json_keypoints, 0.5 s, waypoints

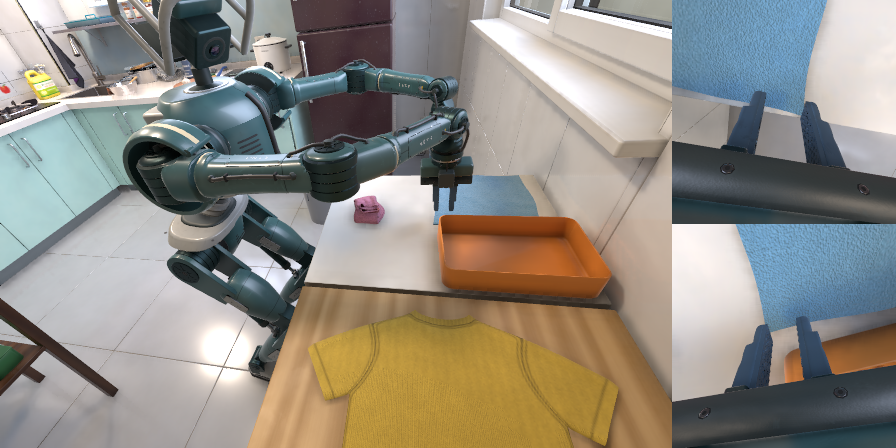R 572 -8 812, 5 -1 -100, 100 -4 6, 24. L 578 207 812, 5 -17 -98, -100 3 -6, 34. Base. Camera 479 -653 1269, -22 75 -62, 97 19 -12
{"right": {"points": [565.5, -6.3, 931.4, 550.0, -6.7, 810.3, 594.1, -8.5, 812.8]}, "left": {"points": [572.1, 227.7, 930.0, 550.9, 207.7, 810.4, 605.3, 205.9, 813.5]}, "base": [0.0, 0.0, 0.000]}

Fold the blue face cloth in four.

{"right": {"points": [562.3, -2.9, 921.3, 543.0, -3.0, 800.0, 595.5, -5.2, 803.1]}, "left": {"points": [570.4, 225.3, 918.0, 549.3, 205.4, 798.4, 603.7, 203.6, 801.5]}, "base": [-0.5, 0.1, 0.000]}
